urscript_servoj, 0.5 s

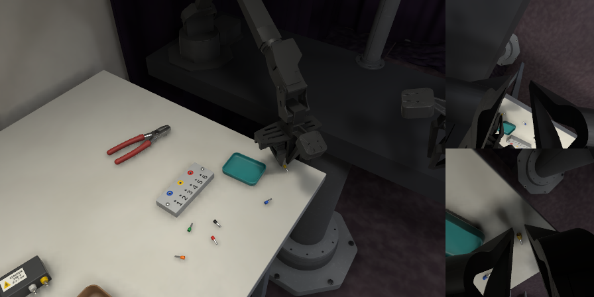R joints 61 37 82 0 56 4, 304 -25 813, 4 8 -100, -84 54 0, 16. L joints 45 -10 124 9 62 -29, 247 244 939, -5 -13 -99, 94 32 -9, 27. Camera 846 181 1433, -57 -41 -71, -58 82 -1
servoj([1.0694, 0.6469, 1.4370, -0.0032, 0.9711, 0.0695]) # right
rq_move(191) # right
servoj([0.7863, -0.1712, 2.1718, 0.1484, 1.0871, -0.5141]) # left
rq_move(151) # left

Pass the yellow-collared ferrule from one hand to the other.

servoj([0.9727, 0.6090, 1.3208, 0.0191, 1.0475, -0.0639]) # right
rq_move(149) # right
